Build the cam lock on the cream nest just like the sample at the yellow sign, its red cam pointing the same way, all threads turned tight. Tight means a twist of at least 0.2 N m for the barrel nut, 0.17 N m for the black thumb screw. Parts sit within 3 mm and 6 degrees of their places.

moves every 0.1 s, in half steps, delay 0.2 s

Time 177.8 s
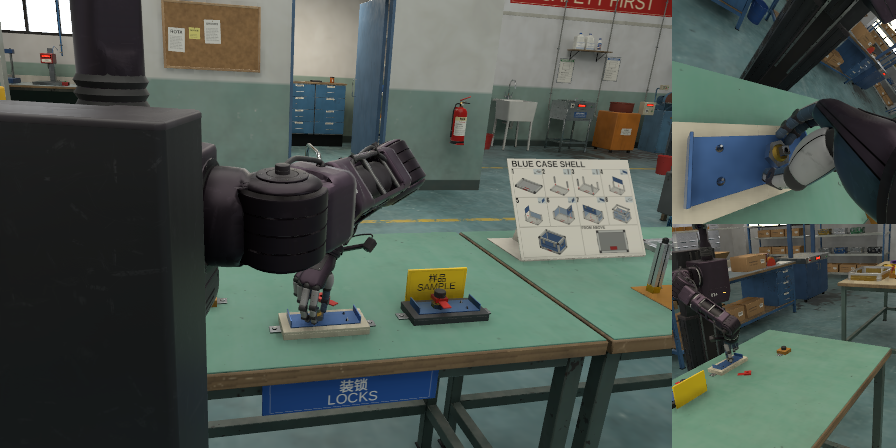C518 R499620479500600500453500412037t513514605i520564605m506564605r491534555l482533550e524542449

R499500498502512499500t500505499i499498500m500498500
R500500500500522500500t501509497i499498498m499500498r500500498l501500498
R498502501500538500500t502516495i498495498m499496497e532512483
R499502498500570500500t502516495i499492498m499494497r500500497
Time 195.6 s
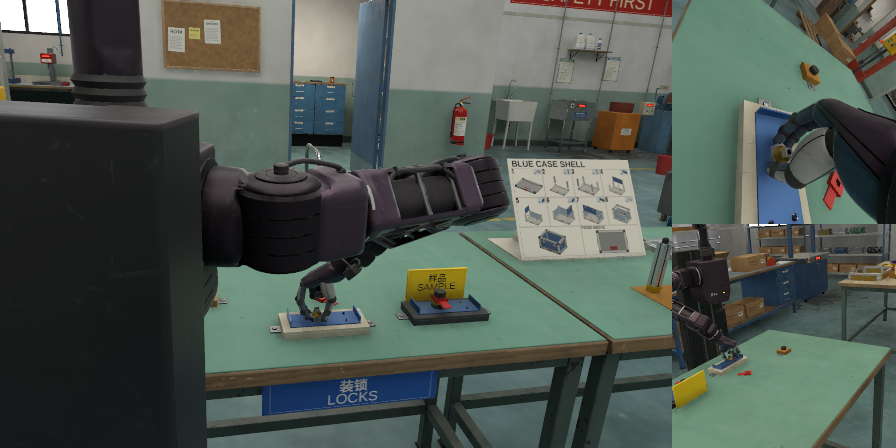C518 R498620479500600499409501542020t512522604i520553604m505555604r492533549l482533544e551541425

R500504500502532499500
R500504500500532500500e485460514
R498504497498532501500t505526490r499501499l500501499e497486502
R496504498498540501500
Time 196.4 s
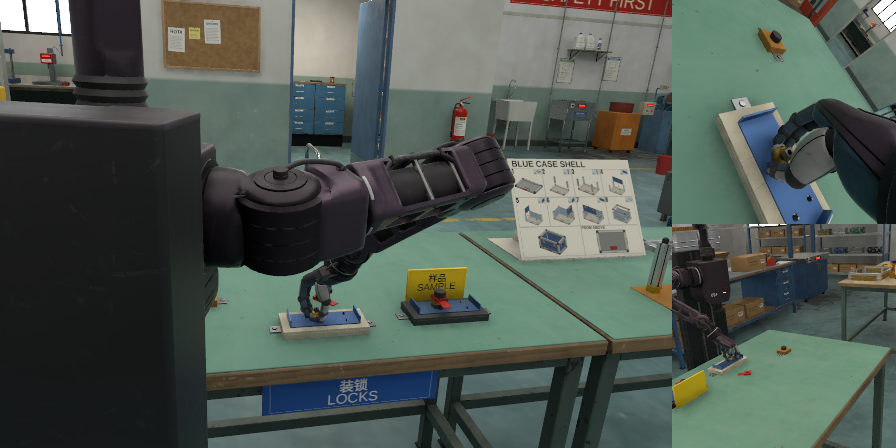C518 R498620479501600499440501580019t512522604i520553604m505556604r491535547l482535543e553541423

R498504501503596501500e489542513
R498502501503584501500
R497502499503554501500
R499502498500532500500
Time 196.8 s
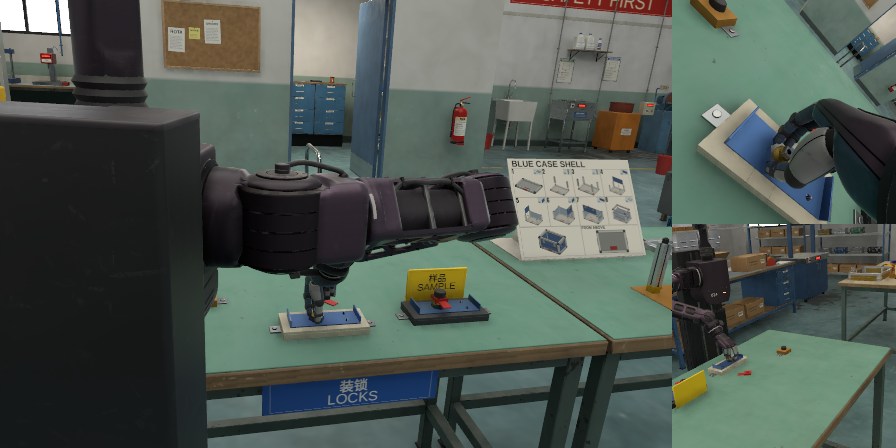C518 R498620479501600499489501599020t513522604i520553604m505555604r491535547l482535543e552549424

R499502498500524500500
R499502498500524500500
R499502498502524499500e489498516
R499502498502522499500
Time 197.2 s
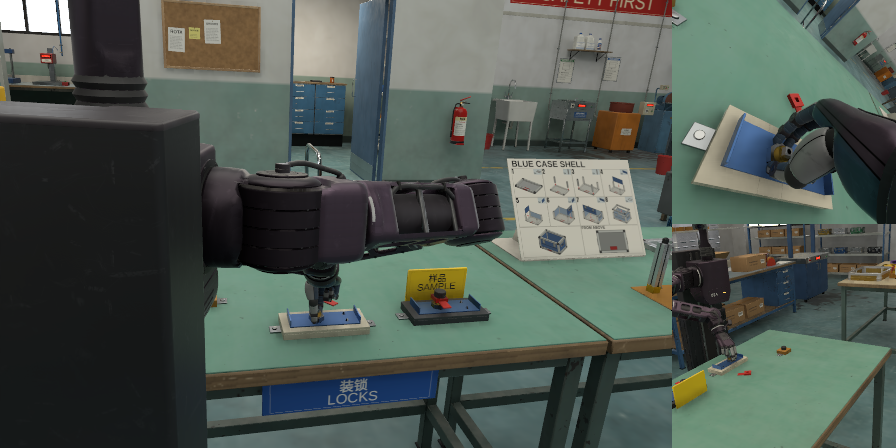C518 R498620480500600499512501599020t512522604i520553604m505556605r491535547l482535543e550551426

R499502498500522500500
R499502498500524500500t507526490r500501499
R499502498500524500500
R499502498500524500500e484498519
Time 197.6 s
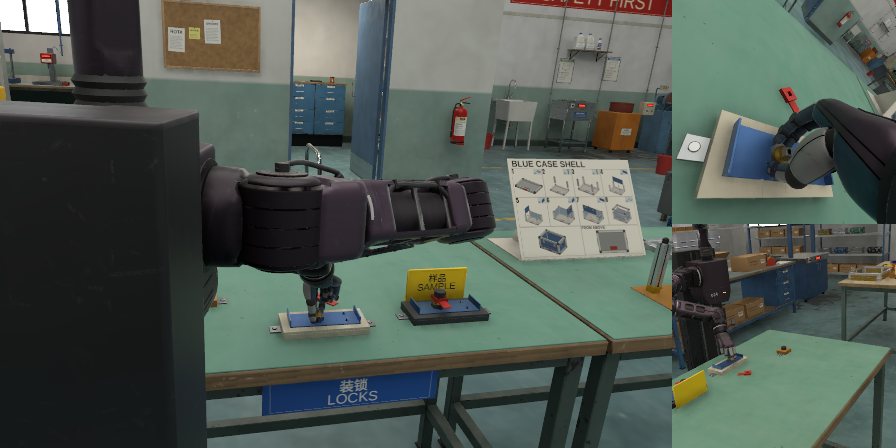C518 R498620480501600499526500597020t511522604i520553604m505556605r491535547l482535543e548551429

R499502498500524500500e485488521
R499502498502524499500e482478525
R499502498502524499500e479476527
R501502497500524500500e476476526
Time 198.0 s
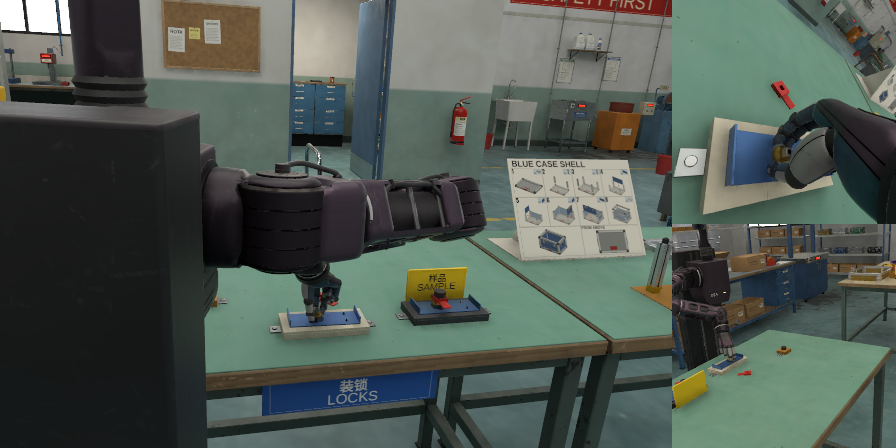C518 R498620480501600499540500591020t511522604i520553604m505556605r491536547l482535542e545549433

R501502497500526500500e477482524
R501502497500526500500t510526490i497488496e479482522
R501502497501526502500e476484522
R501502497501524502500e475478525
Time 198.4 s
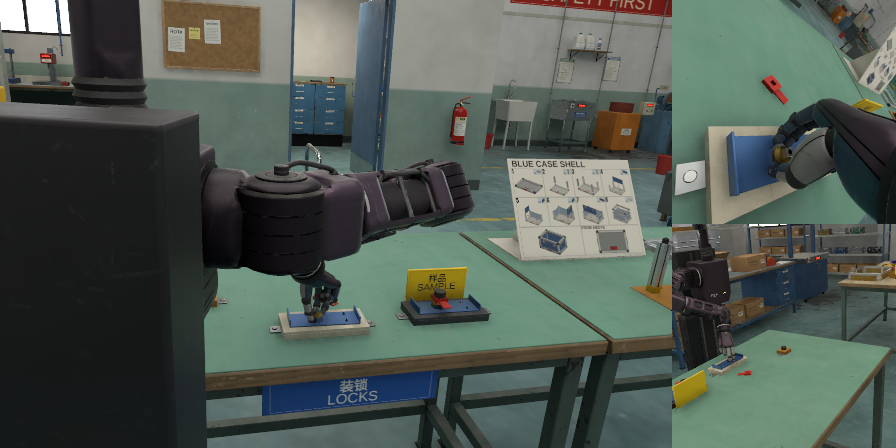C518 R497620480501600499554500584020t510522604i520553604m506557605r491536547l482535542e540545437

R502502496500524500500t512527490m499484494
R502502496502526499500
R502502496500526500500e470470523
R501502494500518500500t514528489
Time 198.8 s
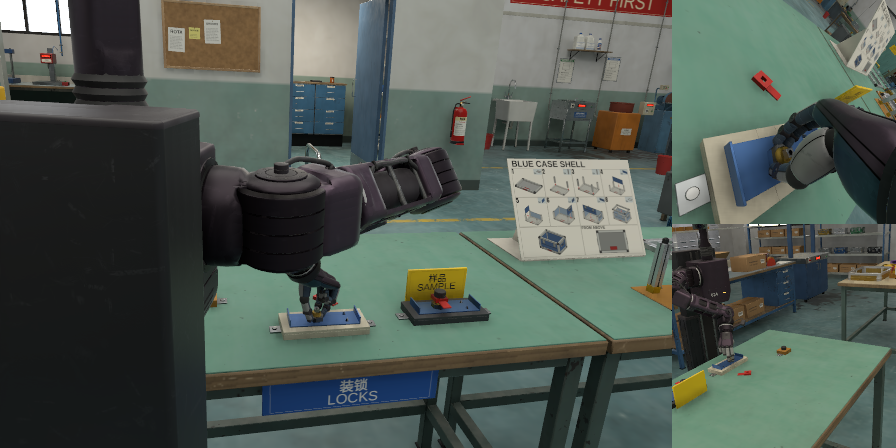C518 R497620480500600500565500576020t509522604i520553605m506557605r491536547l482535542e536542441

hold
hold
Rt512523492i499490496m498487495
Rt505509498i500496499m499495498
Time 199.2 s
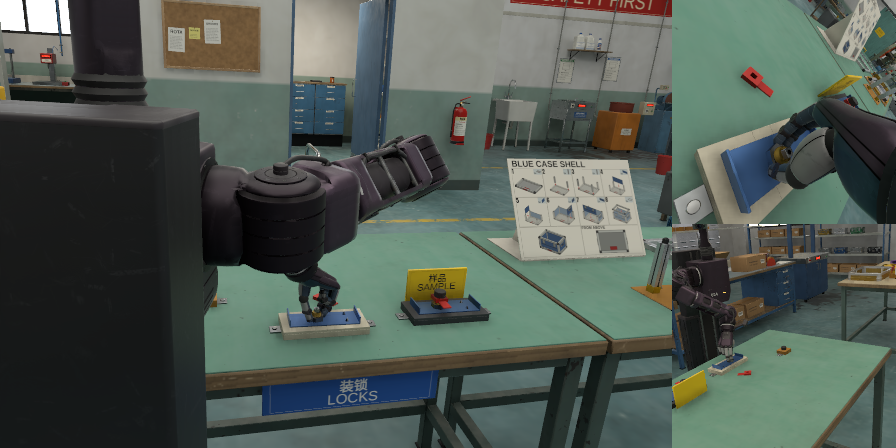C518 R498620480501600500572500569021t509521604i519554605m507557605r491536547l482535542e533539443

Rt500499500i500501500m500501500
Rt500497500i499503500m500503500
Rt500495500i499505500m500504500
Rt502491500i500510500m499509500r500500501l500500501
Rt503491500i501511500m499509500r500498505l500498504
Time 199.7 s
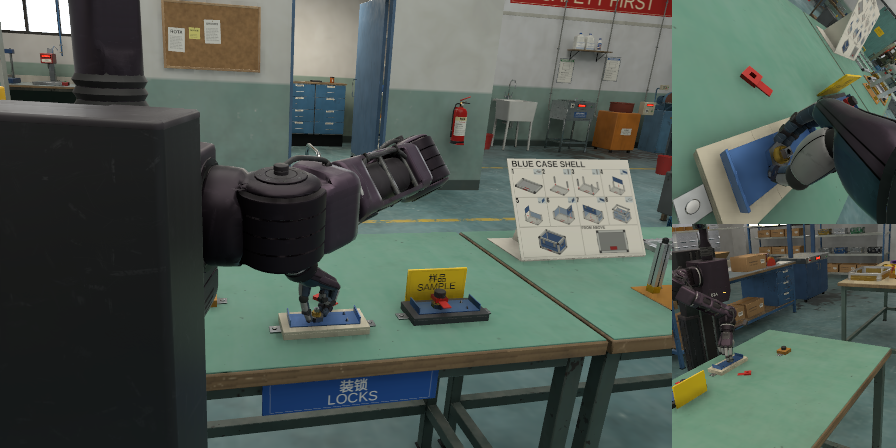C518 R498620480501600500573500569028t509518604i519557605m507560605r491536547l482535542e533539443

R497502499t504492500i501510500m498508500r500499504l500499503
Rt504496500i501507500m498505500r500498504l501499505
R497500499t503498501i501505501r500498503e498492501
R497496499t501506500i500500501m499500500r500499504l501499504e497484502
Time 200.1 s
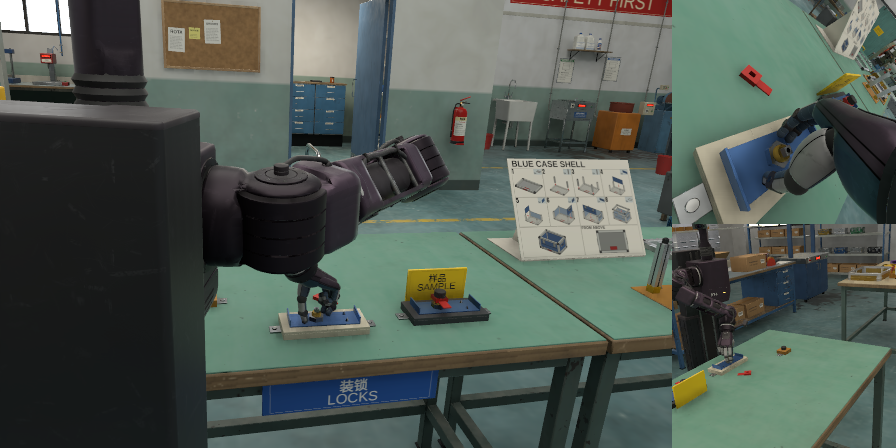C518 R498620480501600499573500569045t513510604i520567605m505568605r491534551l482533546e533539443

Rt500518498i499492500m500492499r500501501l500500501e497484502
Rt501529494i499485498m500487498r500501499l500500498
Rt502528492i499484497m500485497r500500497l501500498
Rt499491501i501504500m501503501r500500502l500500501
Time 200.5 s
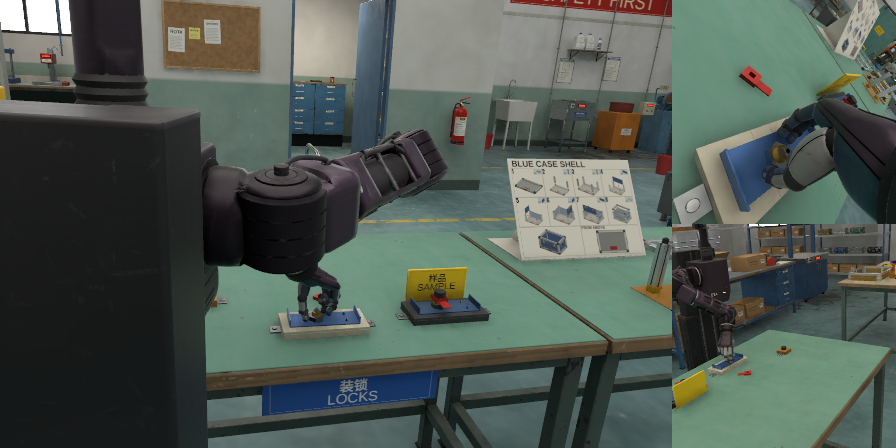C518 R498620480500600499573500569027t513522603i519561605m505562604r492534553l482533549e532537444

Rt499487502i501508501m501505502r500500502
Rt499486501i500509501m501506502r500501503
R498496501t500493501i500503501m500503501r500500501
R497474499t501500500m500500499r500500501e493470500
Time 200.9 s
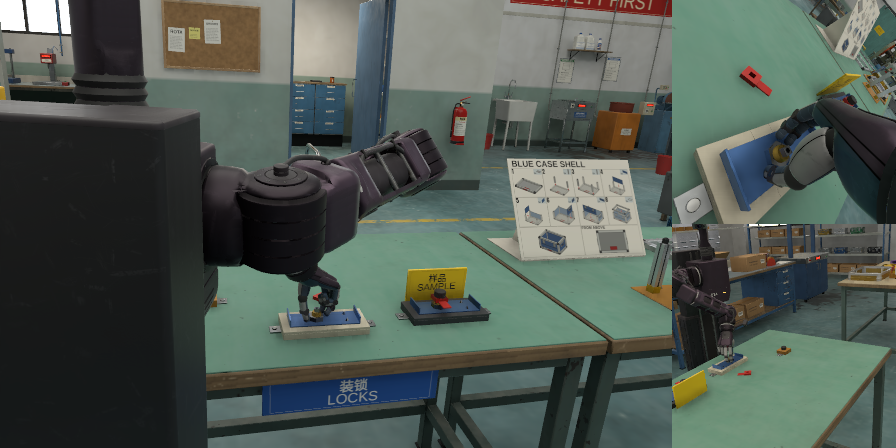C518 R498620480500600500573500569040t512513605i520565605m505565606r492534555l482533549e532537444

R498450504t500503500m500499500e495448496
R501432521506498499500m500499500e501446490
R506432544512496497500e503456489
R512452577517492497500e500478496
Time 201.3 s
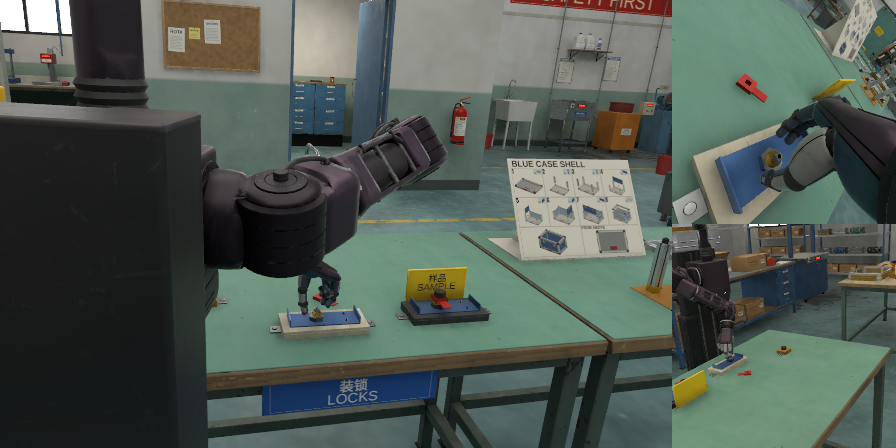C518 R498612481500600501572499569040t512513605i520566606m505565605r492534555l482533550e531529443

R514474607515488498500e493500504
R516502622500488500500e481524519
R518526621485488502500e470542528
R513548586482490502500e473564528
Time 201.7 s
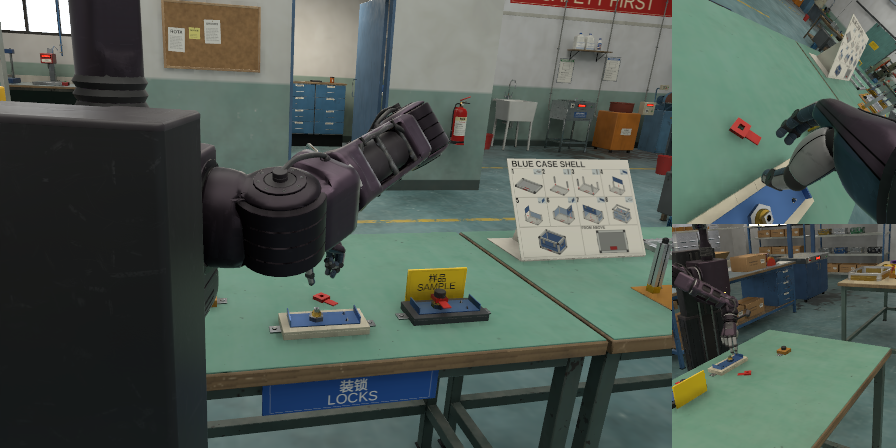C518 R501607503501600506567495574039t512513605i520566606m505565605r492534555l482533550e530528444

R506562544e485572518
R501550509
hold
hold
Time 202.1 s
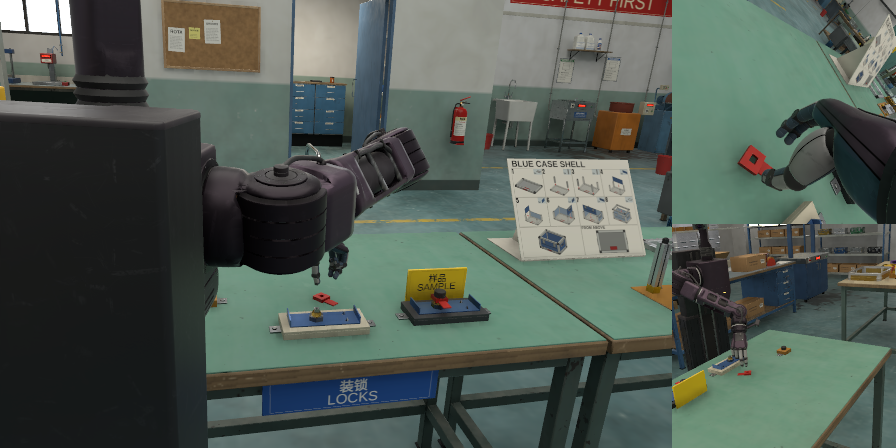C518 R502616511500600499565500576039t512513605i520566606m505565605r492534555l482533550e526539448

hold
hold
R493518504
R488536507
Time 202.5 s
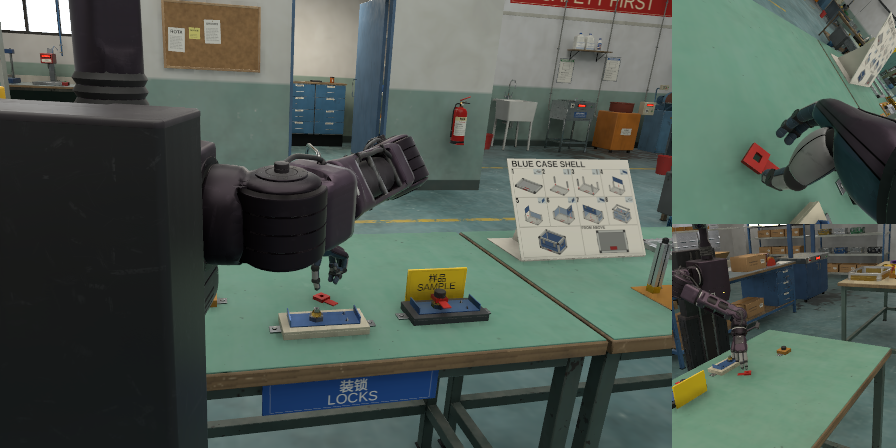C518 R502617511500600500565500576039t512513605i520566606m505565605r492534555l482533550e526540448

R488546507
R492538502
R497524499
hold
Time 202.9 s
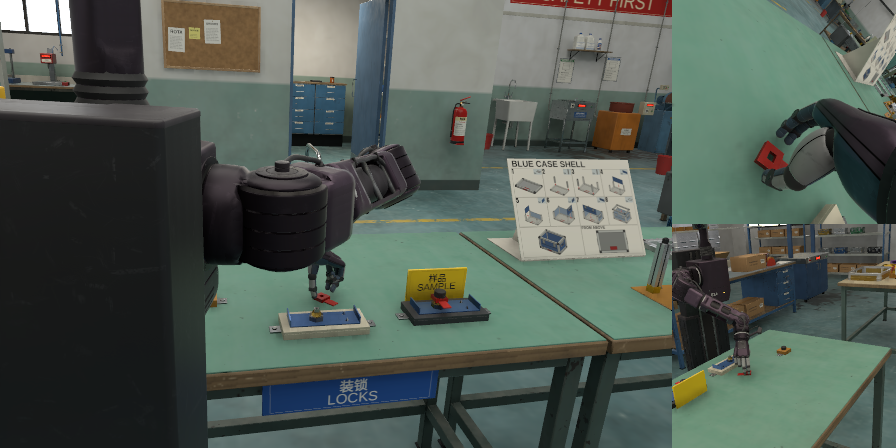C518 R501624513500600500565500576039t512513605i520566606m505565605r492534555l482533550e523545449

hold
Rt500505500i500494500m500495500
hold
Ri500493500m500495500
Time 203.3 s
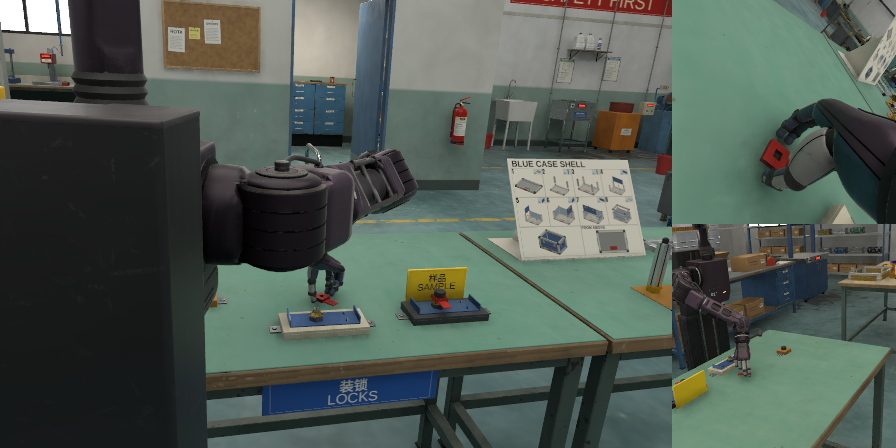C518 R501625513500600500565500576039t512513605i520565606m505564605r492534555l482533550e523546449

Rt501506500i500492500m500494500
Ri500493500m500495500
Rt500506500i500492500m500494500
Rt500502499i500493499m500494499
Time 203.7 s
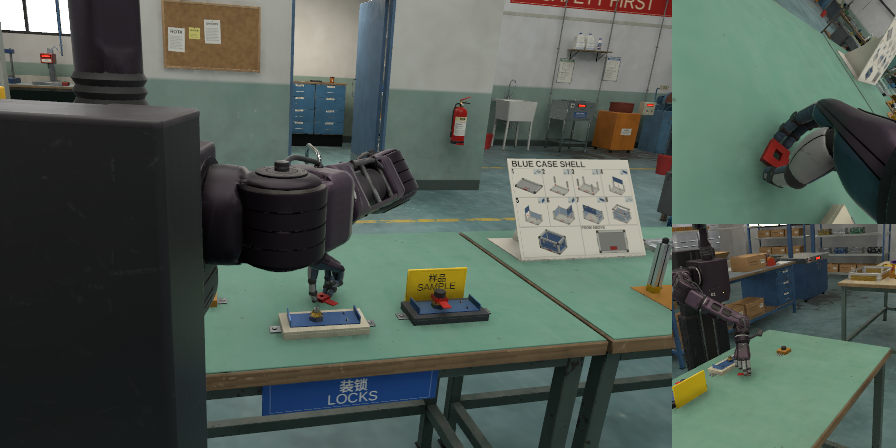C518 R501625513500600500565500576026t512518605i520557606m505557606r492534555l482533550e523546449

Rt500507498i499495498m500497498
Rt501514497i499493498m500496498r500500498l501500498
R498502497498500501500t502520495i498492497m500495497
R498498497r500500497
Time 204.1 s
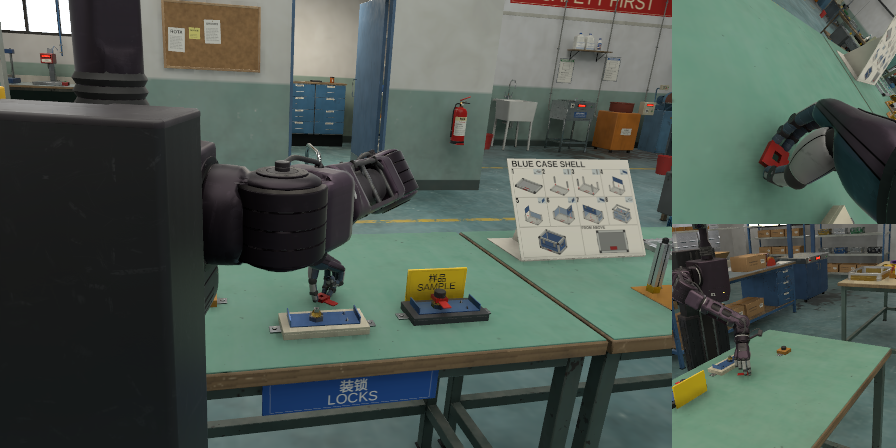C518 R501625513500600501565499576024t512517605i520554606m505555605r492534555l482533549e523546449

R498484497i498491497m499493497l500500498
R498466497t502517496m499493498r500500498
R499450498
R499450498r500500498l501501498
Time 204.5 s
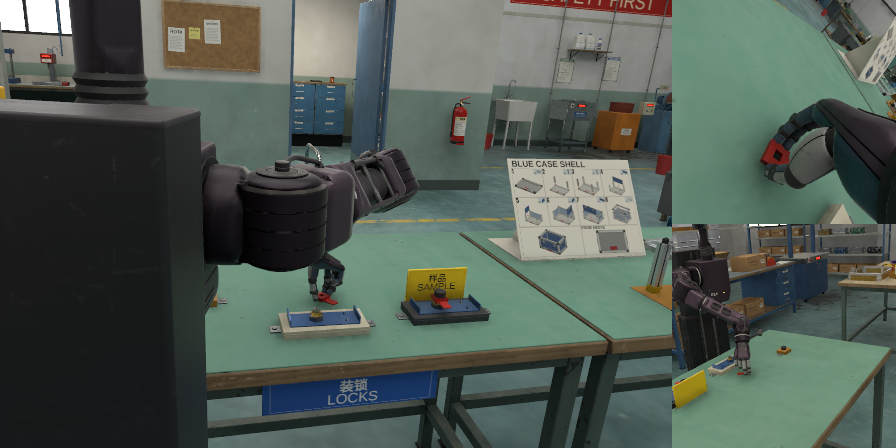C518 R501623512500600500565500576023t512519604i520555606m505555605r492534552l482533547e523544449

R499466498
hold
Rr500500498l500500498
hold
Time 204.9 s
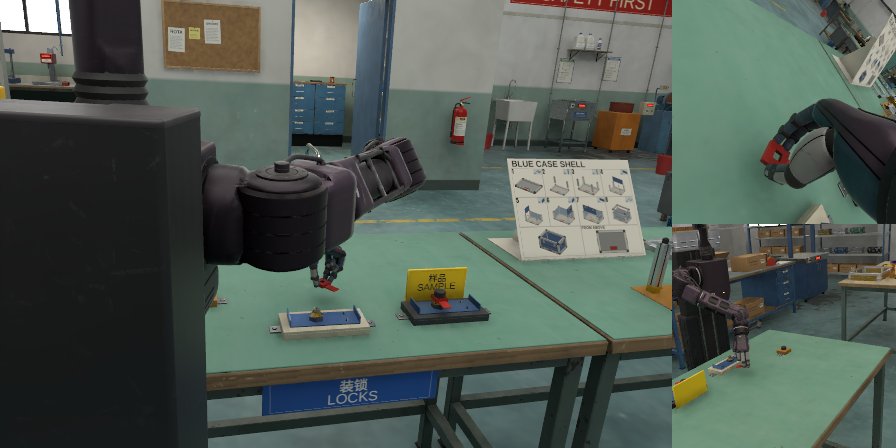C518 R501616512500600500565500576023t512519605i520555606m505555605r492534550l483534545e525540448

hold
R498470489502506499500r500501499l500501499
R496444474506514499500e514460489
R491438435516534500500e512440488
R488456397521556499500e499430491
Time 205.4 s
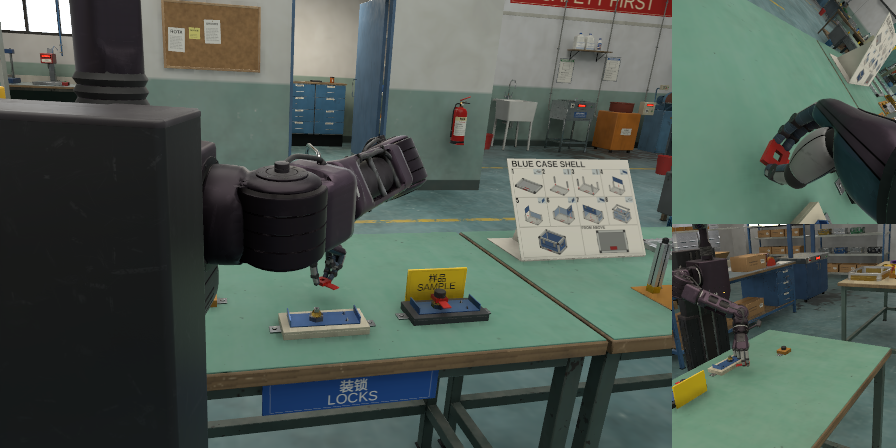C518 R501611511500600501568499574023t512519605i520555606m505555605r492534548l482535543e526537447

R486482370508572502500r500501499e472426503
R490504368489576505500e451432511
R492530395479562504500e445456517
R495544430479542501500e449484520
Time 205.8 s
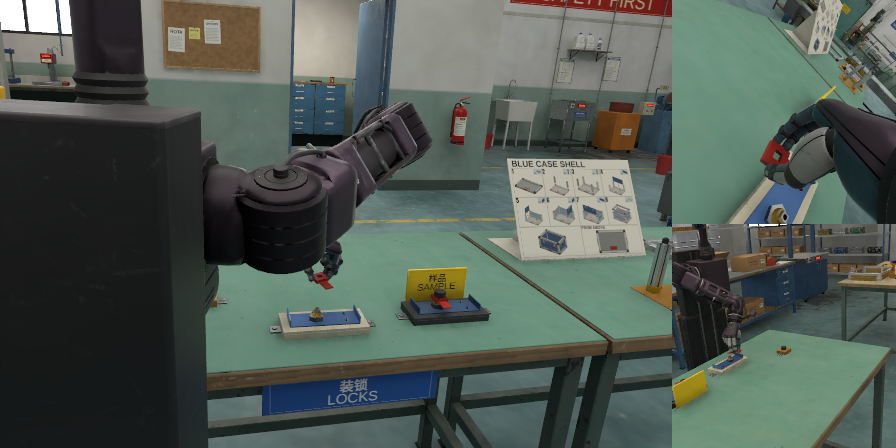C518 R499607489500600507592497540023t512519605i520555606m505555605r492535547l482535543e523524447

R497536464487520501500e467500515
R499516487493508500500
hold
hold
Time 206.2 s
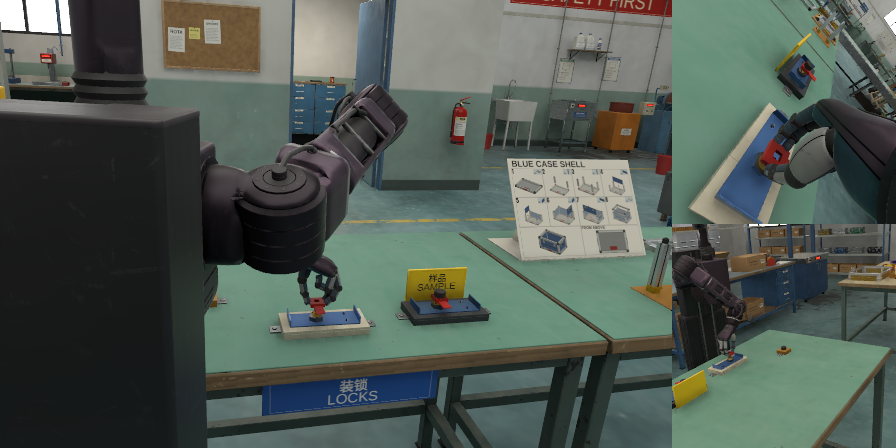C518 R499613480500600498597500522023t512519605i520555606m505555605r492535547l482535543e516522450

R498498497
R498500497
R498502497502500499500
R498504497
R498504497
R497502499502500499500
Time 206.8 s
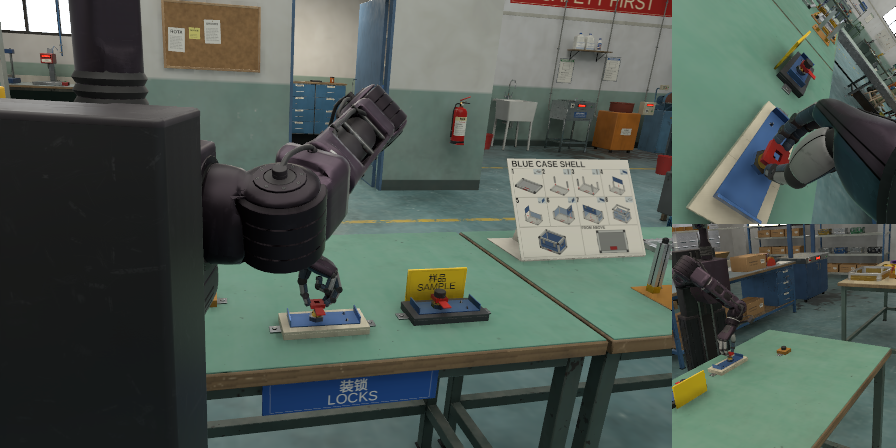C518 R499613480501600498598500522023t512519605i520555606m505555605r492535547l482535543e516523450

R497502499
R499502498
R498504497
R499506498500498500500
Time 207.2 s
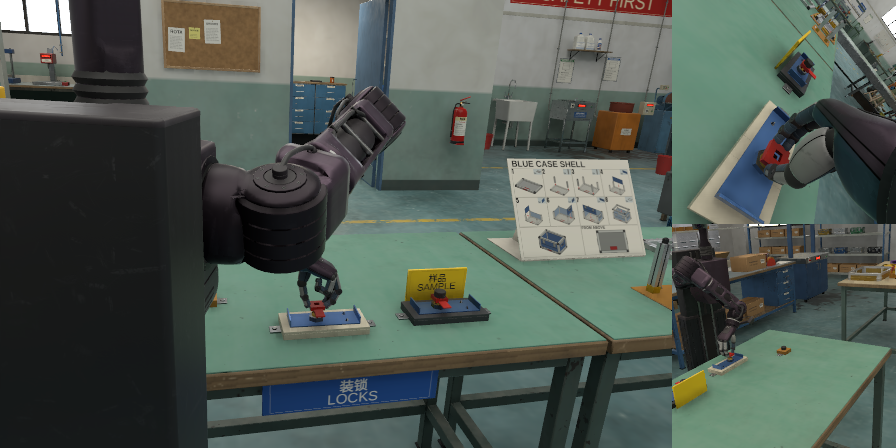C518 R499614480501600499598499522023t512519605i520555606m505555605r492535547l482535543e515523450

R497510499500494500500
R497510499500492500500
hold
hold
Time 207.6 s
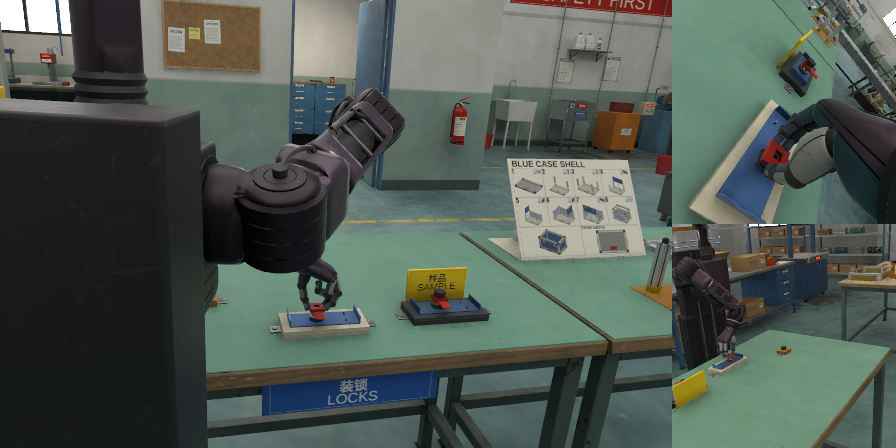C518 R499616480501600499597499524023t512519605i520555606m505555605r492535547l482535543e515524451

hold
Rt500508499i500495499m500496499
Rt499500500i500499500m500499500
Rt500498500i500502500m500502500
Rt500496500i499504500m500504500
Rt500492499i500511499m500510499r500500501l500499501
R499500498t501494500m500509500l501498502
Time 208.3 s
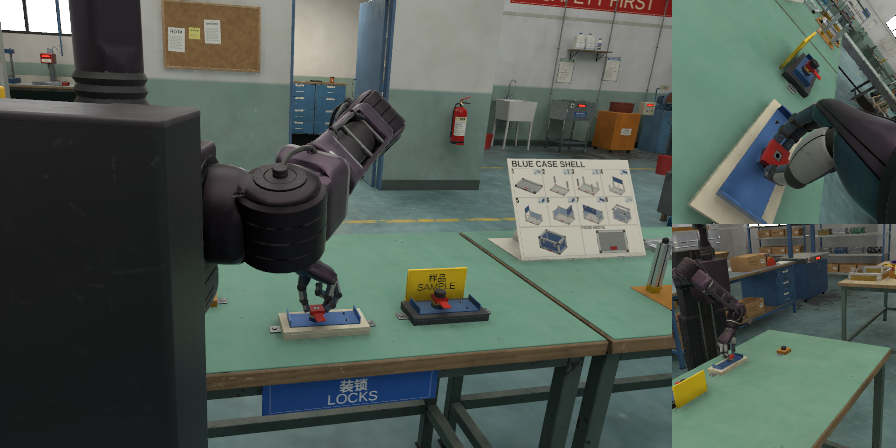C518 R499616480501600499597499526027t512517605i520556606m505557606r492535547l482535543e515524451

Rt501498500i500506500m500506500r500499505l500499504
Rt500501500i500501500m500501500r500499504l500499503
Rt500502500
R499496498r500500502l500500501
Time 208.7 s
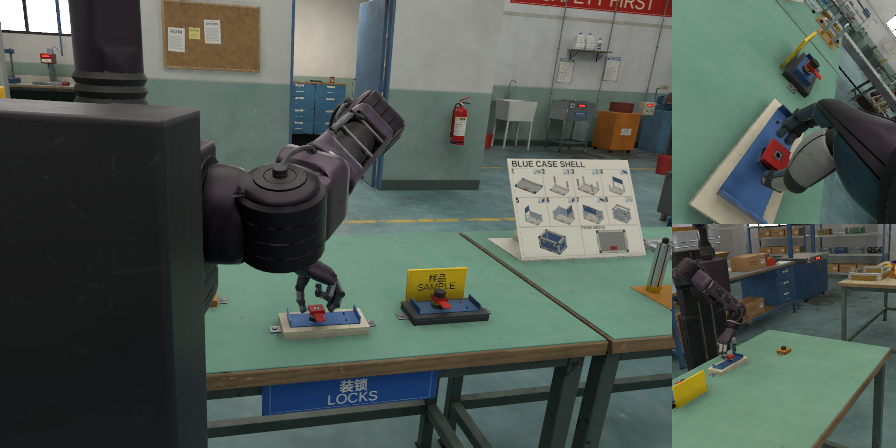C518 R499616480501600499597499526042t513512605i520566605m505566605r492535550l482533546e515524451

R497494499l500500501
Rl500500501
Rr499500502l500500501
Rl500500501
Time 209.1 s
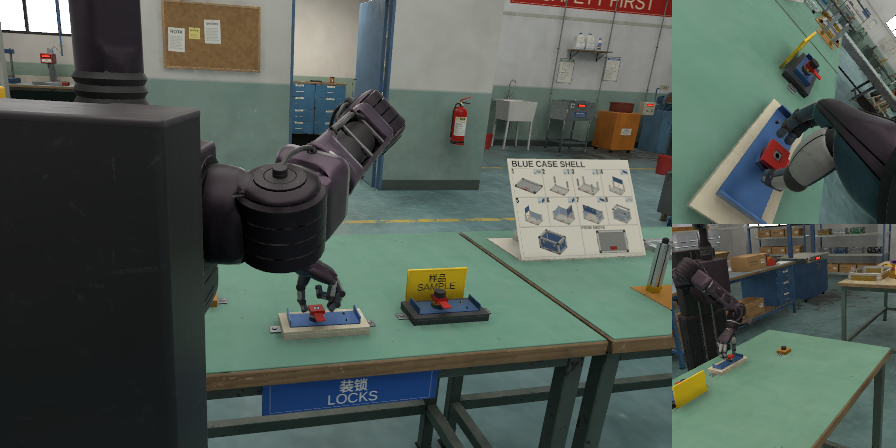C518 R499616480501600499597499526039t513513604i520565605m505565605r492534553l482533547e516524450

Rl500500501
R496496498500498500500t500501500r500500501l501500502
R488474500503488501500t500506500i500497500m500498500l501500501
R475454506507474500500t500501500i500499500m501500500l500500501
R454450517514450501500t500506499i500497499m500497499e491454489
R435464521523428500500t500499500i500499500m500499500
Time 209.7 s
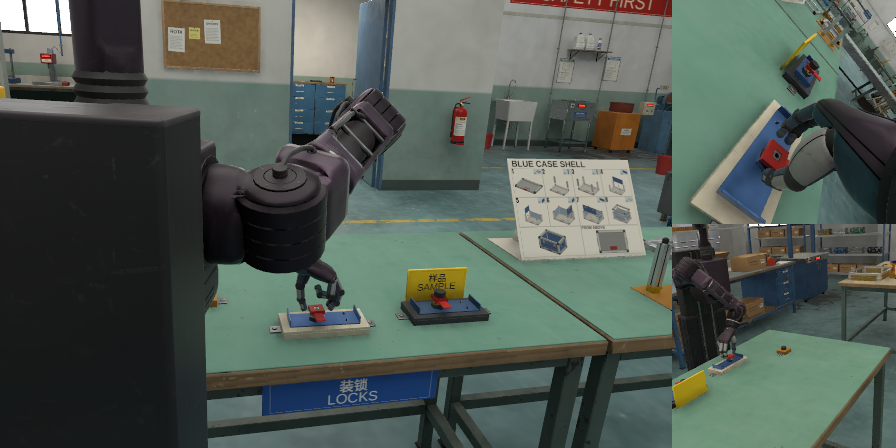C518 R498613480501600500595499530036t513516605i520564605m505564605r491534555l482533549e516521449

R424476525528414497500i501500500
R421486525531412493500i500501501m500501501e502510503
R421492527528412488500e518534506
R418496527524412485500e533554503
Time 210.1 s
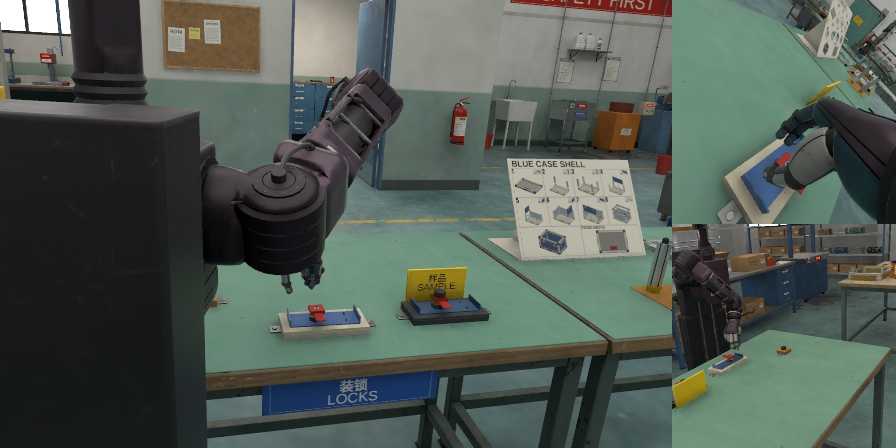C518 R486606485499599515571491570034t513516604i520563605m505563605r491534555l482533550e513517449

R418496531517410482500e541560498
R417498532511410479500e542556496
R418500534503410477500e530548496
R418502534494410475500e518538498
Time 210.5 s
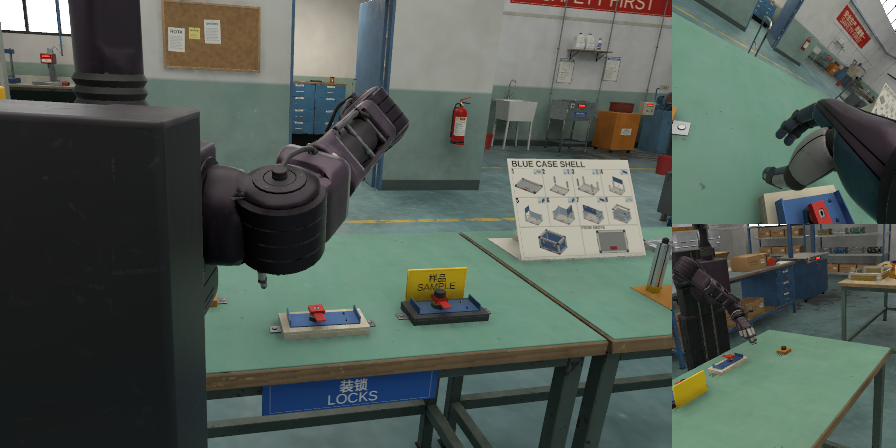C518 R470605491496596526518475595036t513516605i520564606m505564606r491534555l482533550e519527449

R420506535485410476500e496516505
R423506535480414479500e471498513
R435506528481428488500e454482517
R448504522484444493500e442470517
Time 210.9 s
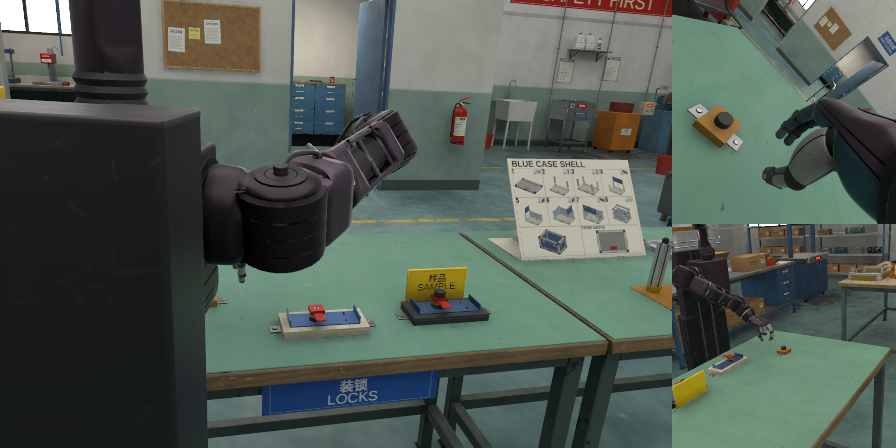C518 R455607497498598519458482589036t513516605i520564606m505564606r491534555l482533550e518530451

R460506515485454495500e421452516
R465504512488462496500e395438513
R475498513494476499500e422456506
Re482494502
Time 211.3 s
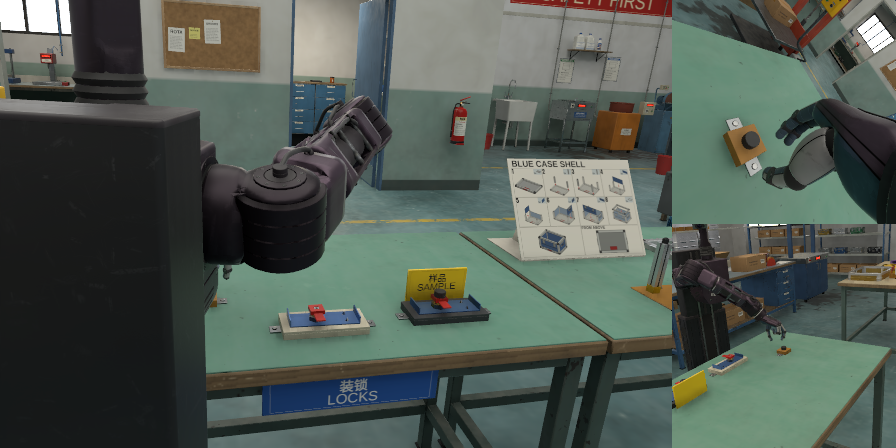C518 R445608500499600507427495568036t513516605i520564606m505564606r491534555l482533550e503522454

Re536532501
R502498499e555552502
Re556558499
Re550562497
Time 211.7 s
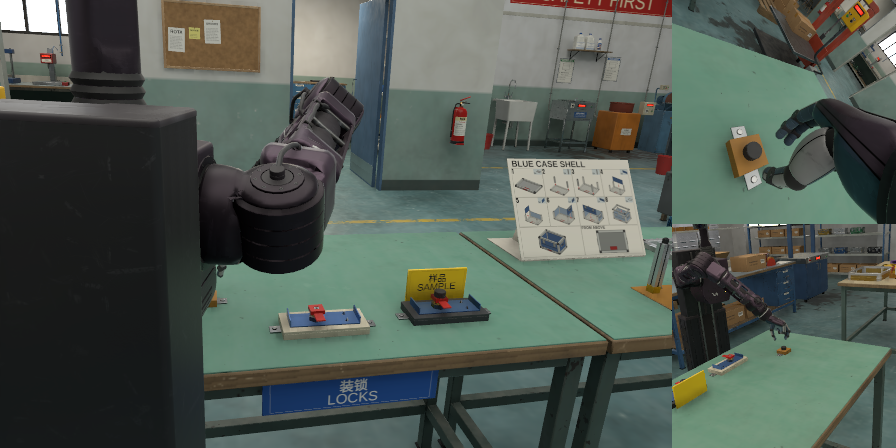C518 R443608502499600505422496563036t513516605i520564606m505564606r491534555l482533550e504525454

R496500498e546568495
Re542574493
R497504499500496500500e527568495
R487520506494484499500e495558503
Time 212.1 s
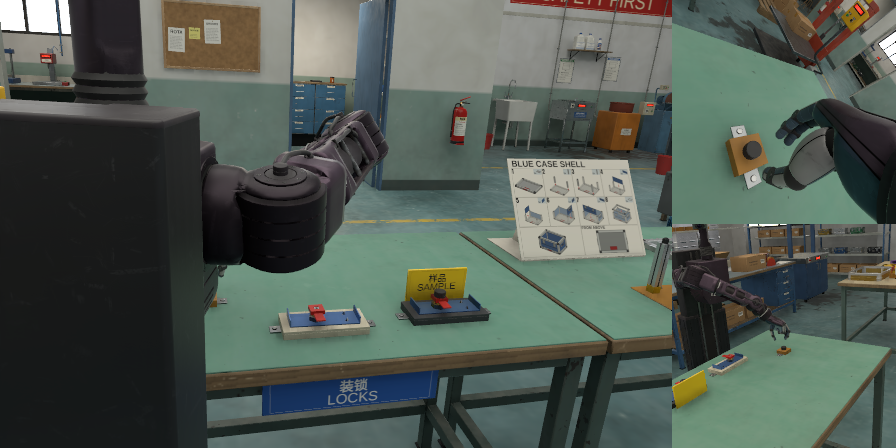C518 R443608502499600505422496563036t513516605i520564606m505564606r491534555l482533550e513537453

R476534510492474498500e472544508
R476526507494480499500
R488512503497490499500
R497502499500498500500
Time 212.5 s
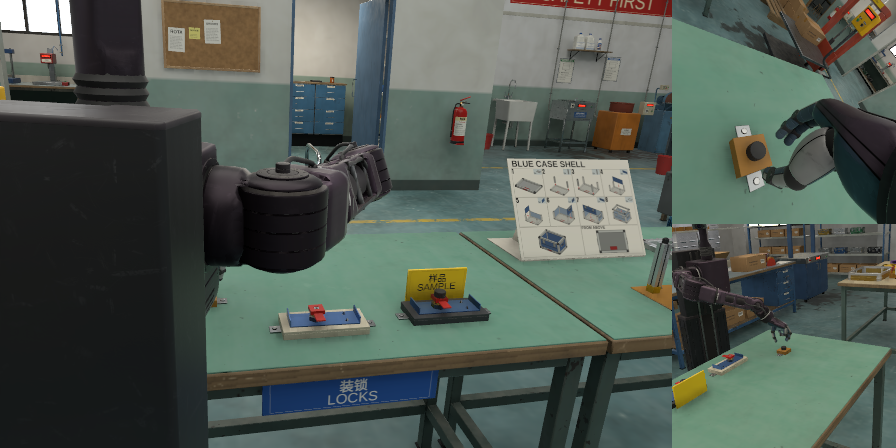C518 R440612503500600501416499554036t513516605i520564606m505564606r491534555l482533550e511546454

R499498498
hold
hold
R494508494500486500500
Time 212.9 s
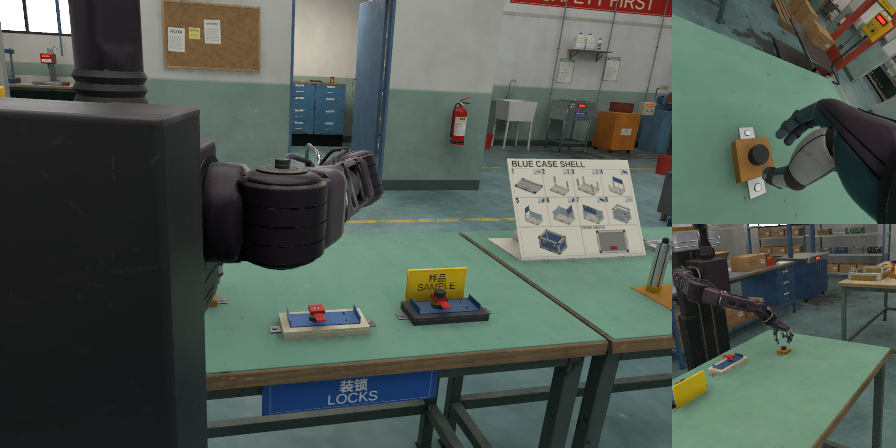C518 R440613503500600501415499552036t513516605i520564606m505564606r491534555l482533550e510547454

R488522488500466500500
R487534487500462500500
R493538493
R498530497
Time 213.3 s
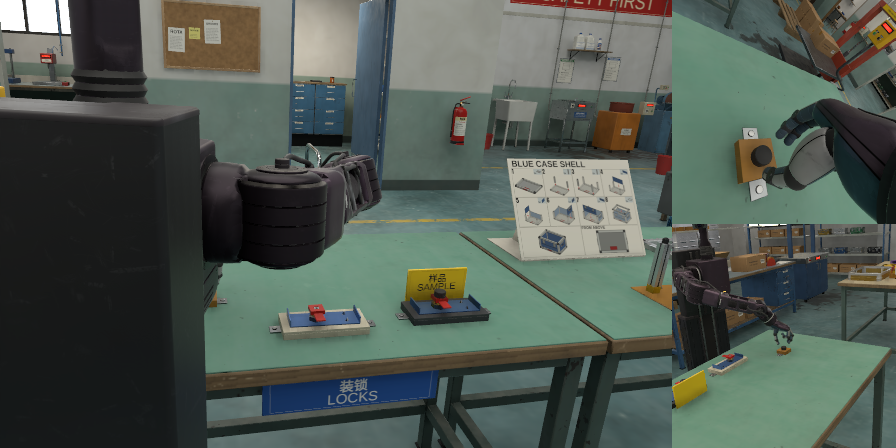C518 R438617502499600500407499538036t513516605i520564606m505564606r491534555l482533550e509552454

hold
hold
hold
Rt500505500i500494500m500494500
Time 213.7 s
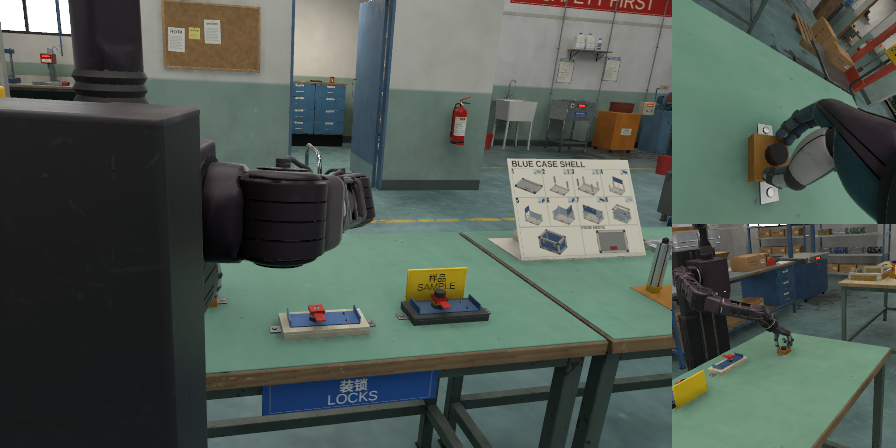C518 R438621501499600501406499535036t513516605i520564606m505564606r491534555l482533550e508556454

hold
Rt500505500i500493500m500494500
Rt500504500i500495500m500494500
Rt500504500m500496500
Rt500503499i500496499m500498499
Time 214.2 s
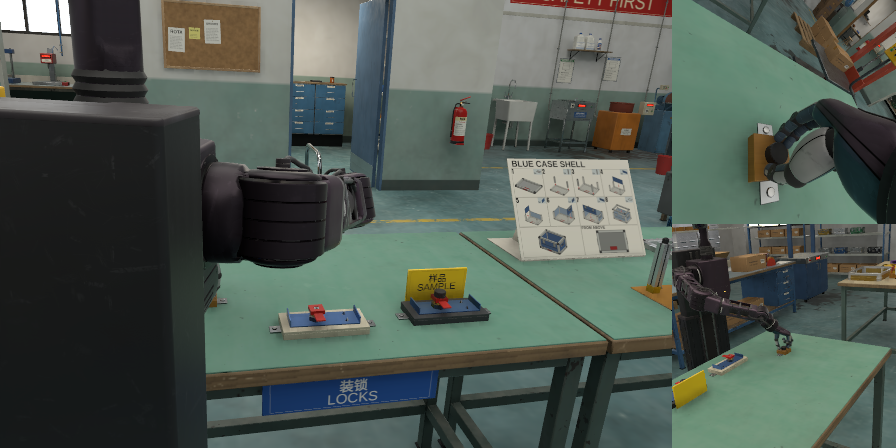C518 R438620501499600501406499535024t513521605i520557606m505558606r491534555l482533550e508556454

Rt501509498i499494498m500496498r500500499l501500499
Rt501516495i499491497m500493497r500500497l501500498
R497496499t501518495i499491497m500492497
R497480499i499491497l501500498
